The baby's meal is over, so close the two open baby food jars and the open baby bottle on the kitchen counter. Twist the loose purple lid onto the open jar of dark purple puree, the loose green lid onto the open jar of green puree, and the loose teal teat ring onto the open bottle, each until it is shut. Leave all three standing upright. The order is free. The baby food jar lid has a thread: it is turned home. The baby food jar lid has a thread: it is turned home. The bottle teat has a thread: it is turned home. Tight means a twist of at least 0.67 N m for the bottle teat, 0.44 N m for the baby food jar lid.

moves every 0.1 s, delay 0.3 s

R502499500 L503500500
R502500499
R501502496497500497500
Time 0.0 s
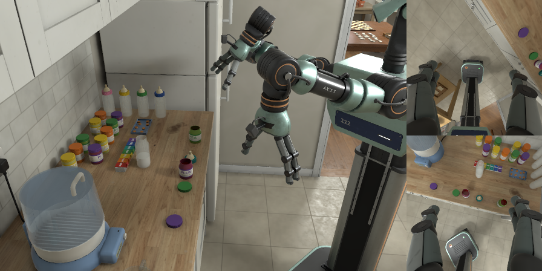C531 R515616545443582494482495598126t500425646i512574647m488574647e553612615 L539623423501600500436500577126t500575645i512426647m488426647e612589444

R500506490493501493500e497503498
R499511483488502488500e497505497
R499515476484503483500e495508496
R499517470479505477500e494511495
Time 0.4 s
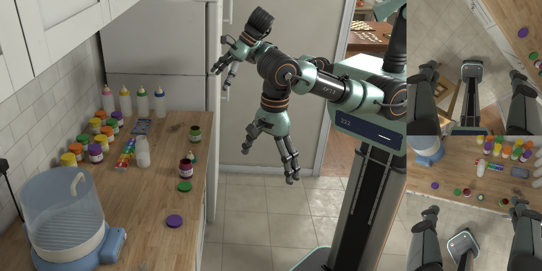C531 R515617544446584492482498598126t500425646i512574647m488574647e553612614 L538623423500600500436500577126t500575645i512426647m488426647e611590444

R498517466475508472500e494512495
R496515463472511468500e494515494 L504499501e502496501
R493512461469516463500e494517494 Le502496501
R487508464469521460500e495519494
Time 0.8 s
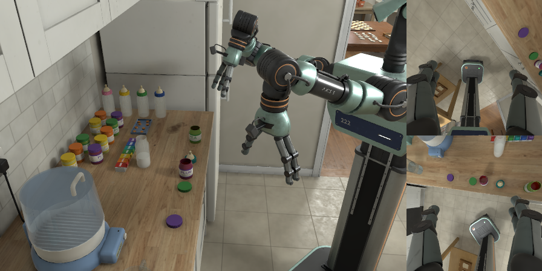C531 R514625531474591468495532595126t500425646i512574647m488574647e550616612 L538623423501600500436500577126t500575645i512426647m488426647e611590444

R478505468468525457500
R467503474469528455500
R455503484470531454500
R446507494472533453500
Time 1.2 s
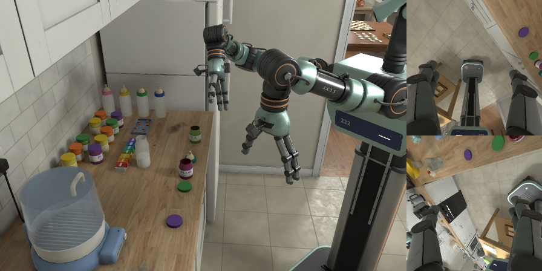C531 R510629516505577436539557572126t500425646i512574647m488574647e549621610 L539623423501600500436500577126t500575645i512426647m488426647e612589444

R438513506475534455500
R437519517477533459500
R438526527479533462500
R445529532483529467500
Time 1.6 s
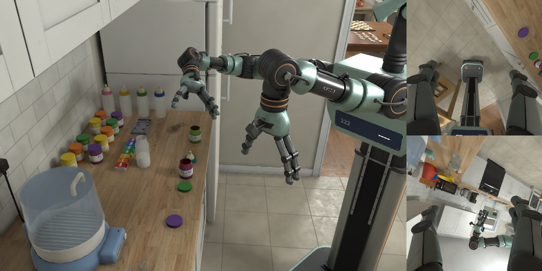C531 R490631510508537407593530520126t500425646i512574647m488574647e548630609 L538623423501600500436500577126t500575645i512426647m488426647e612589444

R452530535485526471500
R464526532488521478500
R475521526492516484500
R486514517495510490500
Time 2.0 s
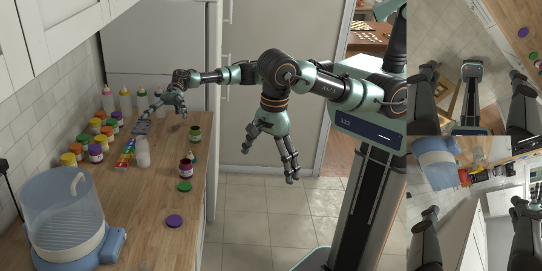C531 R463642521477513404594476475126t500425646i512574647m488574647e550637609 L538623423501600500436500577126t500575645i512426647m488426647e612589444

R496505507498505496500
hold
hold
hold
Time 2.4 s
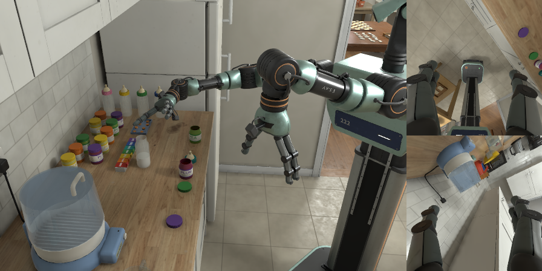C531 R452651531460509409580454461126t500425646i512574647m488574647e552641609 L538623423501600500436500577126t500575645i512426647m488426647e612589444

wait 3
R502498500
R501498499499501500500
R500497497498503500500
R498496495498504500500
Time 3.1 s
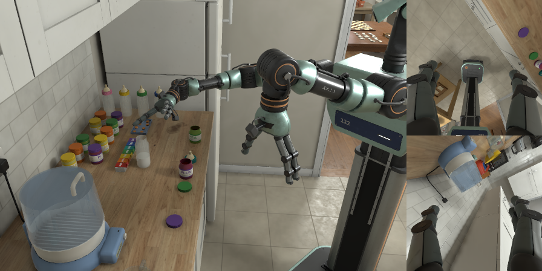C531 R452651531460509409579454460126t500425646i512574647m488574647e552640609 L538623423501600500436500577126t500575645i512426647m488426647e612589444

R496496494497505500500
R495495493495507499500
R494494492495508499500
R493492492494509499500
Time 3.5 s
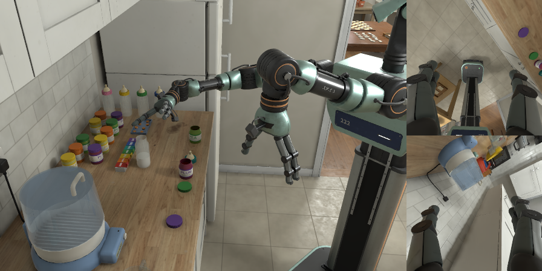C531 R451650529457507410578453458126t500425646i512574647m488574647e552642609 L538623423501600500436500577126t500575645i512426647m488426647e612589444

R491490492493510499500
R491489492491511499500
R491487492490513499500
R491485494488514497500
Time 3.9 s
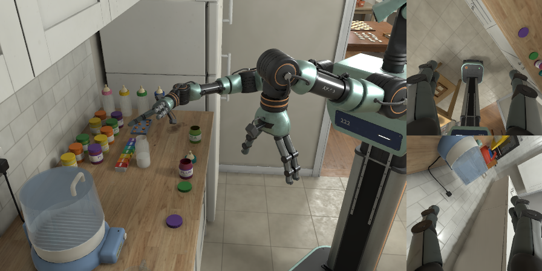C531 R447648526447502415572449454126t500425646i512574647m488574647e552646607 L538623423501600500436500577126t500575645i512426647m488426647e612589444

R491482496486514496500
R492481499484514496500
R493481502482515495500
R494481505480516494500
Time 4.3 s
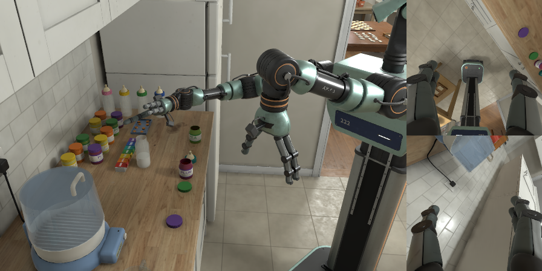C531 R441643523433492427562440450126t500425646i512574647m488574647e552651603 L538623423501600500436500577126t500575645i512426647m488426647e612589444

R496482507478516493500
R498484509477515493500
R500486511475515492500
R502487513474516492500
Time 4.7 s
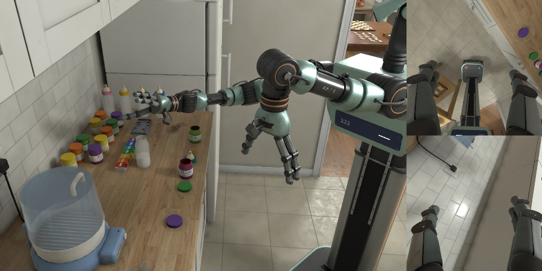C531 R437635524417482447546423456126t500425646i512574647m488574647e551657598 L538623423501600500436500577126t500575645i512426647m488426647e612589444

R505491514474515491500
R507495515472515490500
R507503517469514487500
R506515519464513483500
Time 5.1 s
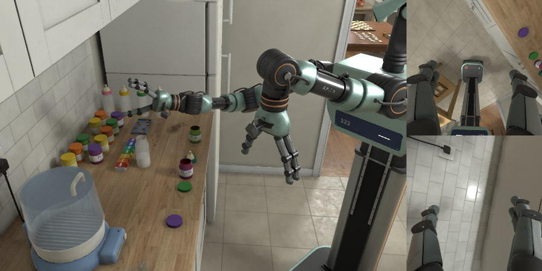C531 R435629530405478477526405481126t500425646i512574647m488574647e551663591 L538623423501600500436500577126t500575645i512426647m488426647e612589444

R503530520460510479500
R500538518460508477500
R500540516463507477500
R503537513468507479500
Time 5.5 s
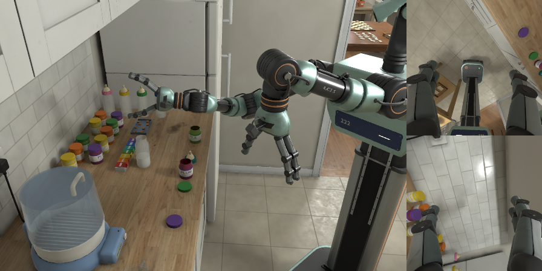C531 R437634537400495502506403525126t500425646i512574647m488574647e550665587 L538623423501600500436500577126t500575645i512426647m488426647e612589444

R506535510471507481500
R508532508473508481500
R510528506475509482500
R512525505477510482500
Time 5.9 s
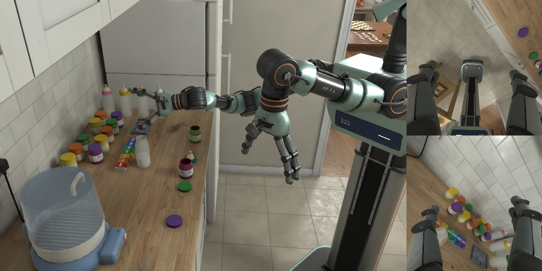C531 R437652544405530507483431570126t500425646i512574647m488574647e549662590 L538623423501600500436500577126t500575645i512426647m488426647e612589444

R513522504480509484500
R514519504482509485500
R514516503484509486500
R513513502486508488500
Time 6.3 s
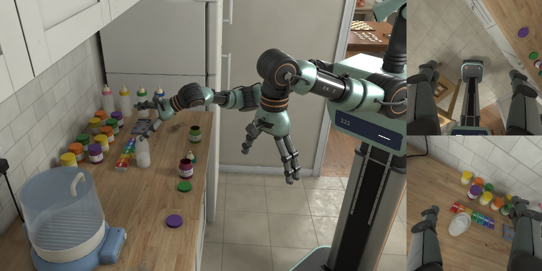C531 R441663546415552504480461590126t500425646i512574647m488574647e548659592 L538623423501600500436500577126t500575645i512426647m488426647e612589444

R512510501489507490500
R511508501491506491500
R510505501493505493500
R508503501495503495500
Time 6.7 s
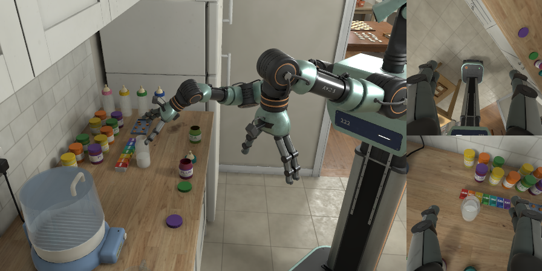C531 R446671547427568500487487598126t500425646i512574647m488574647e548656594 L538623423501600500436500577126t500575645i512426647m488426647e612589444

R506501500497502496500
R503500500
R502499500
hold
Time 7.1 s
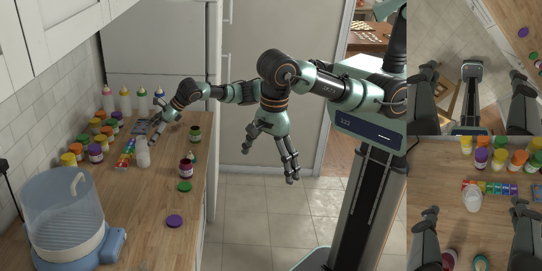C531 R450675547435576497494499600126t500425646i512574647m488574647e548654596 L538623423501600500436500577126t500575645i512426647m488426647e612589444

hold
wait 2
R503498500
R503497500
R503497500
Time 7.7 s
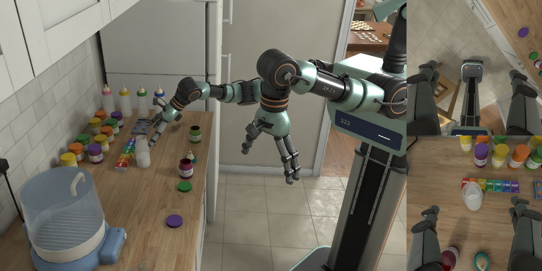C531 R450675547436577497495500600126t500425646i512574647m488574647e548654595 L538623423501600500436500577126t500575645i512426647m488426647e612589444

hold
hold
R499502500t500502500i500499500m500499500 L500496498501502504500t500498500i500502500m500502500e496512494
R496507499t500505500i500495500m500495500 L495492495502505508500t500490500i500510500m500510500e496516490
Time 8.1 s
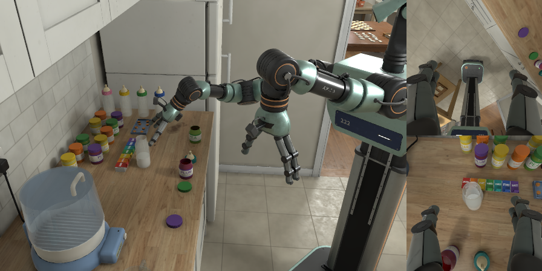C531 R450675547436577497495500600126t500425646i512574647m488574647e548654596 L538623423501600500436500577126t500575645i512426647m488426647e612589444

R490513498 L490491493504509512500t500488500i500512500m500512500e498514488
R486518498t500504500i500496500m500496500 L485491492506514516500t500489500i500511500m500511500e500510486
R484521497t500504500i500496500m500496500 L481494492507519520500t500492500i500511500m500511500
R485520497i500496500m500496500 L479497493508523524500t500494500i500509500m500509500
R489515497t500503500i500496500m500496500 L479501494507527526500t500495500i500504500m500504500
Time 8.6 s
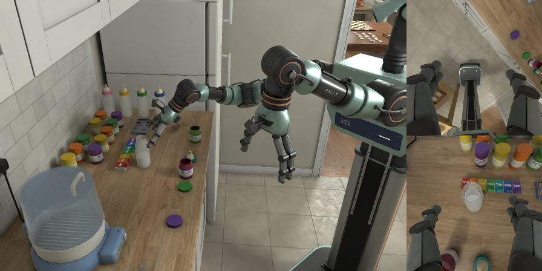C531 R448678547436577497495500600123t500429646i512569647m488569647e547657593 L535620421491599503442492581114t500566646i512435647m488435647e611593441

R493509498t500503500i500496500m500496500 L482505495506528527500t500496500i500499500m500499500
R498504500i500496500m500496500 L485509498505527528500t500499501i500505500m500505500
Rt500503500i500496500m500496500 L489513501505525528500t500501500i500502500m500502500
Rt500503500i500496500m500496500 L492517503504523527500t500498500i500502500m500502500
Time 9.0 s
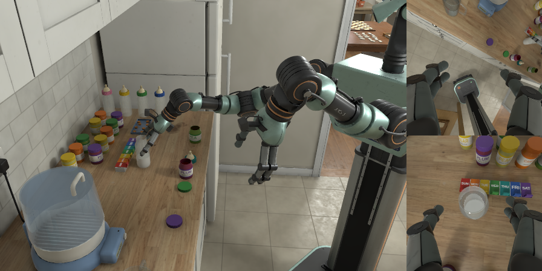C531 R441687546436577497495500600113t500434646i512564647m488564647e546662584 L525619418464591521477470592094t500557646i512446647m488446647e611604433

R502498500t500503500i500496500m500496500 L494521504503521527500t500486499i500509500m500509500
Rt500503500i500496500m500496500 L497524506503519527500t500498500i500501500m500501500
Rt500503500i500496500m500496500 L499527506504517527500t500492500i500506500m500506500
Rt500503500i500496500m500496500 L501529506504514526500t500505500i500495500m500495500
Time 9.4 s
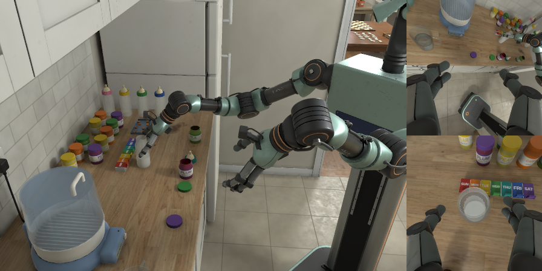C531 R440688546436577497495500600105t500438646i512559647m488559647e546663583 L518624419443570544526464590091t500556646i512448647m488448647e613622427

Rt500503500i500496500m500496500 L503531507505511526500t500504499
Rt500503500i500496500m500496500 L505533507506508525500
Rt500504500i500496500m500496500 L507535506506506524500
Ri500496500m500496500 L508536504506502523500
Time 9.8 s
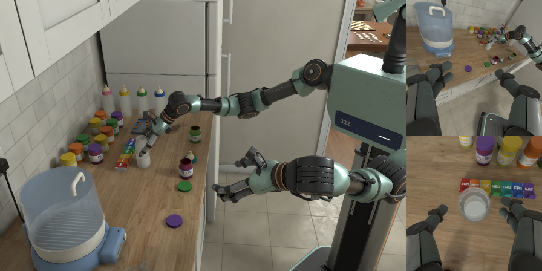C531 R440688546436577497495500600096t500441646i512555647m488555647e546663583 L516635422434543562558477578079t500549646i512452647m488452647e617640425

Rt500504500i500496500m500496500 L510540503507499522500
Rt500504500i500496500m500496500 L511542502507496521500
Rt500504500i500496500m500496500 L513544500507493519500
Rt500504500i500496500m500496500 L515547499507489517500
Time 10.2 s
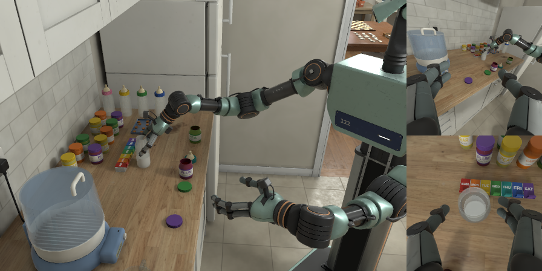C531 R440688546436577497495500600088t500445646i512550647m488550647e546663583 L518649424430514570570494571089t500553645i512448647m488448647e623657428

Rt500504500i500496500m500496500 L517550497507487515500
Rt500504500i500496500m500496500 L519553495506484513500
Rt500503500i500495500m500495500 L522556494505482510500
Rt500503500i500495500m500495500 L523554494504482506500
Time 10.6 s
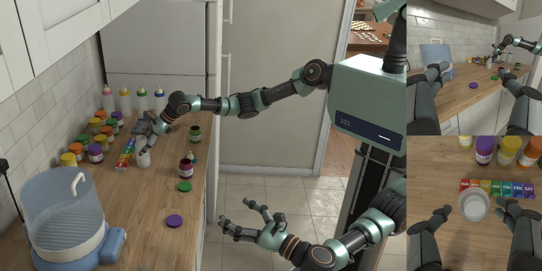C531 R440688546436577497495500600078t500450646i512545647m488545647e546663583 L523670424422484560560506579089t500554645i512447647m488447647e635676436

Rt500503500i500495500m500495500 L522547494503484504500
Rt500503500i500495500m500495500 L517535496502488502500
Rt500504500i500495500m500495500 L511521498501492501500
Rt500504500i500495500m500495500 L505509499
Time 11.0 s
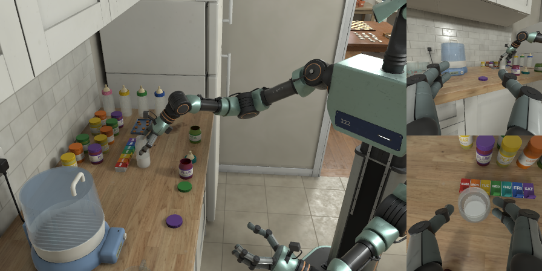C531 R440688546436577497495500600070t500454646i512541647m488541647e546663583 L530690421414471541541506591089t500554645i512447647m488447647e643684442

Rt500504500i500495500m500495500 L503502500
Rt500505500i500495500m500495500
Rt500505500i500494500m500494500
Rt500505500i500494500m500494500
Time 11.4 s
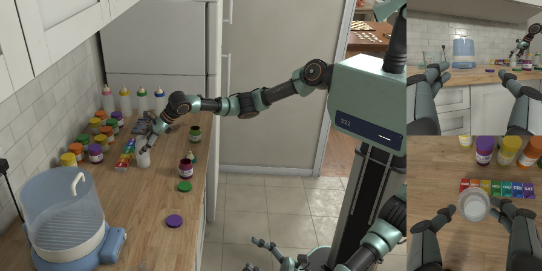C531 R440688546436577497495500600060t500458646i512535647m488535647e546663583 L535701420410468529529505596089t500554645i512447647m488447647e648688445

Rt500501499i500499499m500499499
Rt500510498i500493498m500493498
Rt500520495i500486496m500487496
Rt500526493i500481495m500481495 L502497500
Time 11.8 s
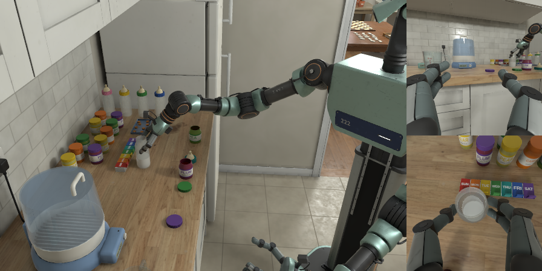C531 R440688546436577497495500600051t500462646i512530647m488530647e546663583 L535701420410468529529505596089t500554645i512447647m488447647e648688445

hold
Ri500480495m500480495
L502499500
Ri500481495m500481495
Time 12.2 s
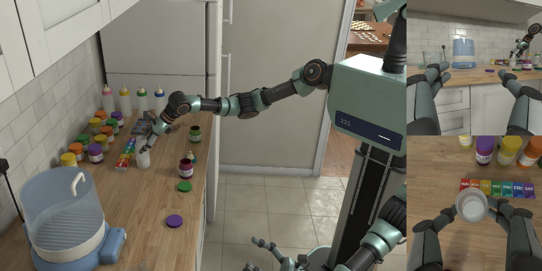C531 R440688546436577497495500600048t500464645i512530646m488529646e546663583 L535701420410468529529505596089t500554645i512447647m488447647e648688445

hold
R501495500
R501487500
R503479498500499500500
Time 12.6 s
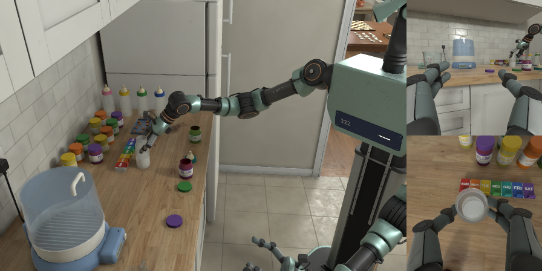C531 R440688546436577497495500600048t500464645i512529646m488529646e546663583 L535700420410468529529505596089t500554645i512447647m488447647e648688445

R507475493500497501500
R513478484500495500500
R521485472499491500500
R529492459499487500500
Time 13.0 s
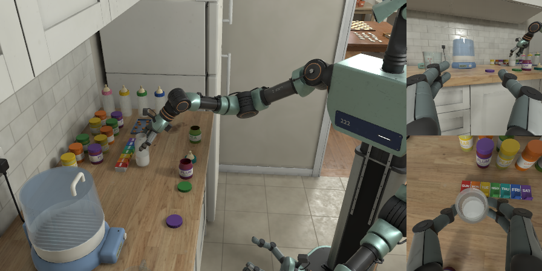C531 R440684545436577496494500600048t500464645i512529646m488529646e545661583 L535700420410468529529505596089t500554645i512447647m488447647e648688445

R535495450499484500500
R539495444499482500500
R540496443499481499500
R539498445499481499500
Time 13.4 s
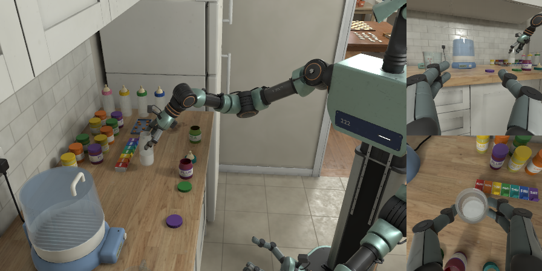C531 R449678532437577486479500598048t500464645i512529646m488529646e546664582 L535700420410468529529505596089t500554645i512447647m488447647e648688445

R538498444498481500500
R539499443498481500500
R539500443498481500500
R539501443499481500500
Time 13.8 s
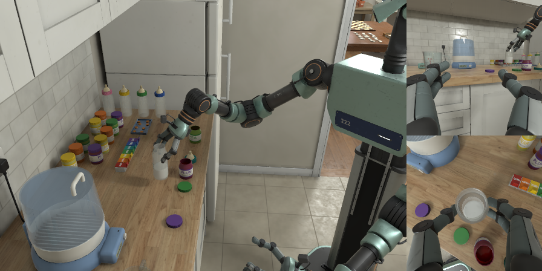C531 R463677510443577471457502590048t500464645i512529646m488529646e549670574 L535700420410468529529505596089t500554645i512447647m488447647e648688445

R539502444499481500500
R538503444498482500500
R538504443498482500500
R538505443498481500500
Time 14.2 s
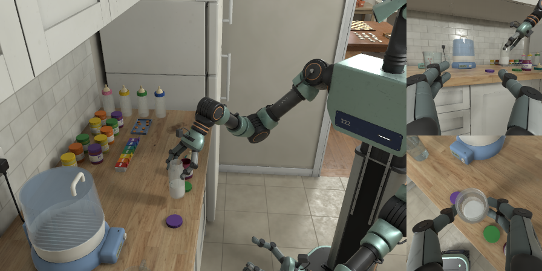C531 R479678486453576455434503575048t500464645i512529646m488529646e554678558 L535700420410468529529505596089t500554645i512447647m488447647e648688445

R539506443498481500500
R538506444498481500500
R539508444498481500500
R537509446498482500500
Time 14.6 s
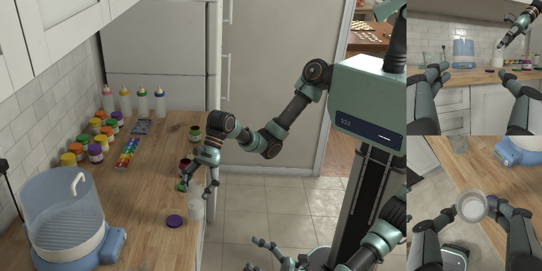C531 R497681459469575442415505552048t500464645i512529646m488529646e566683533 L535700420410468529529505596089t500554645i512447647m488447647e648688445

R532508453499485501500
R526506462499488501500
R518504475499492500500
R510501487499495500500
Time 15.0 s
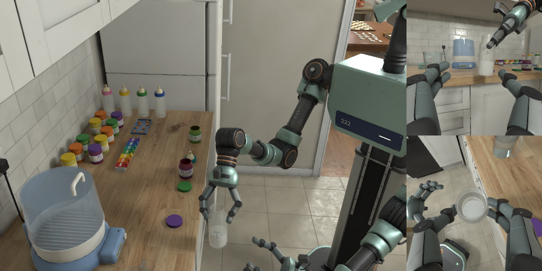C531 R511685438484574435405506531048t500464645i512529646m488529646e573682520 L535700419410468529529505596089t500554645i512447647m488447647e648688445

R504499496
hold
hold
hold
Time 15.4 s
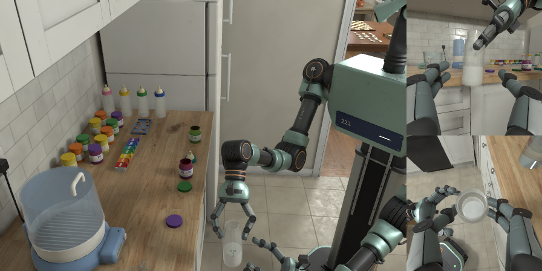C531 R519687426492573432402506518048t500464645i512529646m488529646e578679512 L535700419410468529529505596089t500554645i512447647m488447647e648688445

hold
R500500502
hold
hold
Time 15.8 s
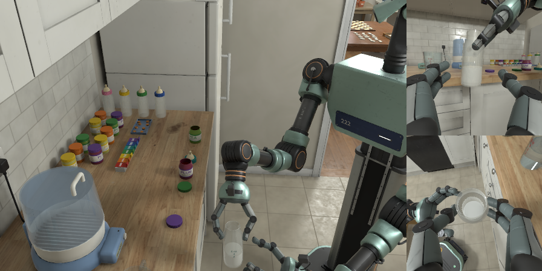C531 R519687426492573432402505517048t500464645i512529646m488529646e578679512 L535700419410468529529505596089t500554645i512447647m488447647e648688445

hold
L498497502t500492500i500504500m500504500
L493495503
L486493505t500494500i500504500m500504500
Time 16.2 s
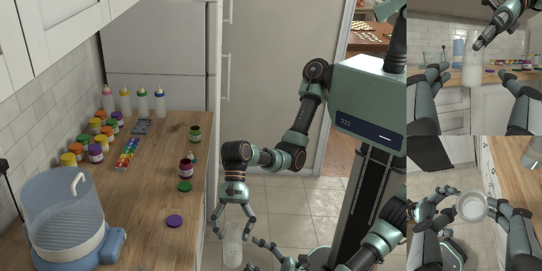C531 R519687426492573432402506517048t500464645i512529646m488529646e578679513 L535700419410468529529505596089t500554645i512447647m488447647e648688445

L481491507t500499500i500504500m500504500
L478490508i500504500m500504500
L479489508i500504500m500504500
R501498501 L484491506t500498500i500504500m500504500
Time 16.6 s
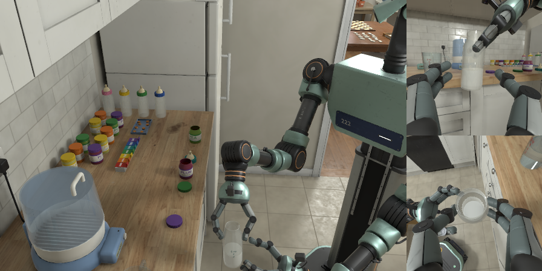C531 R519687426492573432402506517048t500464645i512529646m488529646e578679513 L532699420410468529529505596078t500547645i512451647m488451647e645687445

L491495504i500504500m500504500
L496497502t500497500i500505500m500505500
Lt500496500i500505500m500505500
Lt500495500i500505500m500505500
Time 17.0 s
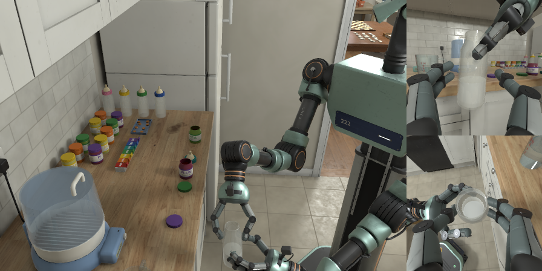C531 R519687426492573432402506517048t500464645i512529646m488529646e578679513 L523696423410468529529505596074t500547645i512455647m488455647e639682444

Lt500495500i500505500m500505500
Lt500495500i500505500m500505500
Lt500495500i500505500m500505500
Lt500495500i500505500m500505500
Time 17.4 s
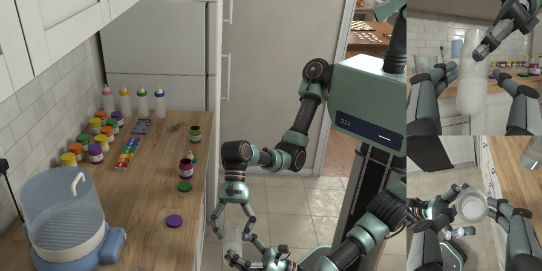C531 R519687426492573432402506517048t500464645i512529646m488529646e578679513 L522695423410468529529505596064t500542645i512461647m488461647e637681444

Lt500495500i500501500m500505500
Lt500495500m500501500
Li500504499m500503499
Lt500488497i500512497m500511497
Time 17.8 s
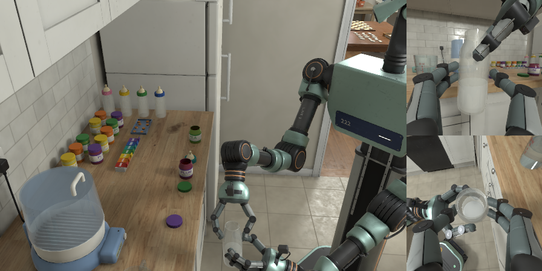C531 R519687426492573432402506517048t500464645i512529646m488529646e578679513 L522695423410468529529505596054t500536645i512465647m488466647e637681444

Lt500479494i500519495m500519495
Lt500476492i500520495m500520495
Li500521495m500521495
hold
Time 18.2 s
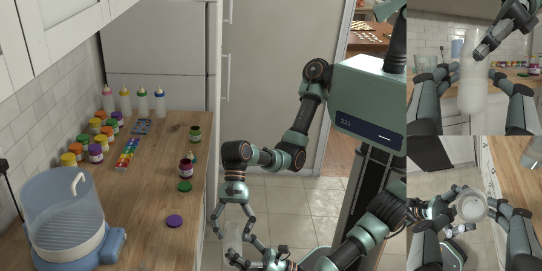C531 R519687426492573432402506517048t500464645i512529646m488529646e578679513 L522695423410468529529505596050t500534646i512466647m488467647e637681444

Lt500477493
hold
hold
hold
